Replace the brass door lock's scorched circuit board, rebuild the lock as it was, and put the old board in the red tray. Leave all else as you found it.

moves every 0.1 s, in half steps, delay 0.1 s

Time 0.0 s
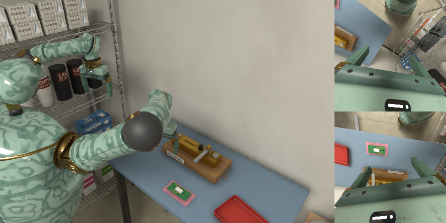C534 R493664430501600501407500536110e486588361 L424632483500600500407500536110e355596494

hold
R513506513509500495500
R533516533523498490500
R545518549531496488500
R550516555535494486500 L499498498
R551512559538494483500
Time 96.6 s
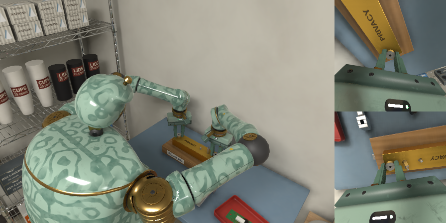C534 R554694453500600500435500576023e562624383 L513695488500600500400500507022e442626495

R499504498499616498500 L500504500500618500500
R499504498499618498500 L499504498500618500500
R499504498500618500500 L499504498500618500500
R499502498500618500500 L499504498500618500500
R499502498499618498500 L499504498501618502500
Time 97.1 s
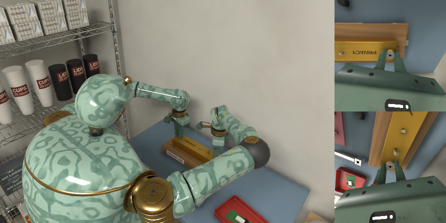C534 R554694453500600501528499596023e562626383 L513695488500600500452500588022e441633496

R499502498499618498500 L499502498501618502500
R499502498500618500500 L499502498500618503500
R499502498500618500500 L499502498500618503500
R499502498500618500500e503524498 L499502498501618502500
R499502498499618498500 L499502498500618500500
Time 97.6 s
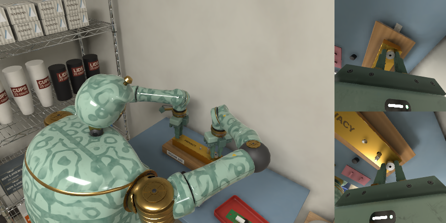C534 R554694453500600500598500517023e563629382 L513695488500600500557500582022e441641497

R499502498499618498500 L499502498501618502500
R499502498499618498500 L499502498501616502500
R499502498499618498500 L499502498498618501500
R499502498499618498500 L499502498498618501500
R499502498499618498500 L499502498501618502500
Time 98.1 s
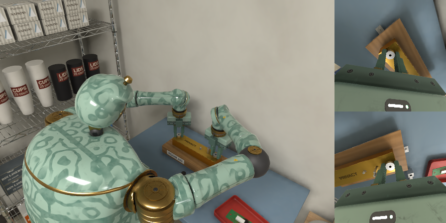C534 R554694453500600500559500420023e564634382 L513695488500600500599500485022e441648495

R499502498499618498500 L499502498501618502500
R499502498499618498500 L498502497500618503500e506534488
R499502498499618498500 L498502497500618503500
R499502498500610500500 L498502497501610502500
R499502498500568500500 L498502497501568502500
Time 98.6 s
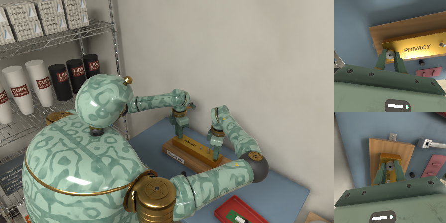C534 R554694453500600500446500416023e564640381 L513695488500600500521500402022e442657492

R499502498500524500500 L499502498501526502500
R499500498500506500500
hold
R499502498500500500510 L498502497500500500510
R499502498500500500509
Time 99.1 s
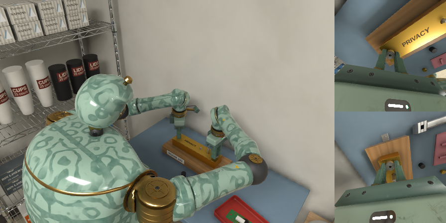C534 R554694453500600500430500429023e564641382 L513695488500600500500500400022e442658492

hold
L498498501501500502500
R500498500500492500500 L500498500501492502500
R500498500500452500500 L500500500500452500500
R499498498500410500500 L499500498499410498500
